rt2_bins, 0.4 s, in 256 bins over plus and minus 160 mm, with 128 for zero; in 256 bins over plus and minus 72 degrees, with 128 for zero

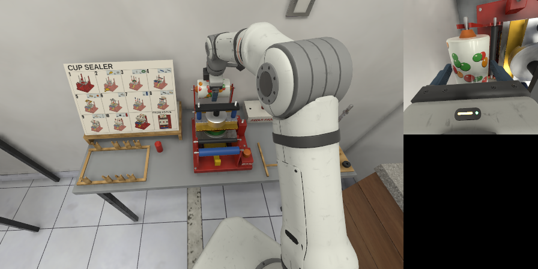R 511 521 225, 22 18 -96, -74 -61 -29, 92. Base. Head 36 53. Camera -17 194 736, 48 35 -80, 59 -81 0

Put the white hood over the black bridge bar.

0 124 124 145 128 128 128 42 128 128 128 128 128
